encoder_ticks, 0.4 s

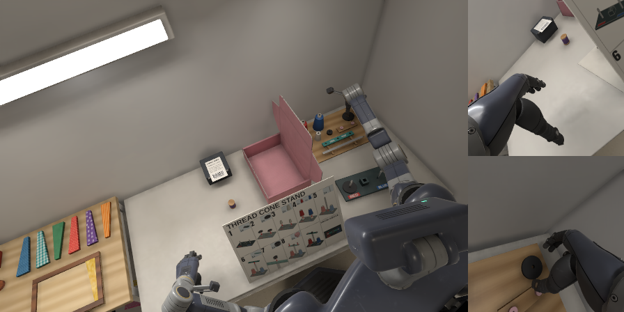R joints 42 67 -35 32 6 -66 45, 616 -607 72, 0 0 -100, 43 -90 0, 68, tips 15 6 124, 24 88 125, 7 88 126, -10 40 66, -21 39 60. L joints 50 29 -4 107 42 -115 -46, 401 381 125, 0 0 -100, -90 43 0, 96, tips 15 12 123, 21 -106 124, 4 -106 125, -13 -107 122, -28 -104 102. Torso joints 553. Base. Camera 59 242 1151, 54 -20 -82, -56 -81 -18
2521,2814,1653,2407,2122,1296,2559,68,15,6,124,24,88,125,7,88,126,-10,40,66,-21,39,60,2618,2382,1998,3266,2524,734,1527,96,15,12,123,21,-106,124,4,-106,125,-13,-107,122,-28,-104,102,553,0,0,2048

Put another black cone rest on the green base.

2506,2791,1651,2349,2105,1364,2585,58,15,11,124,24,82,125,7,83,126,-10,40,65,-21,39,60,2618,2382,1998,3266,2524,734,1527,96,15,12,123,21,-106,124,4,-106,125,-13,-107,122,-28,-104,102,553,0,0,2048
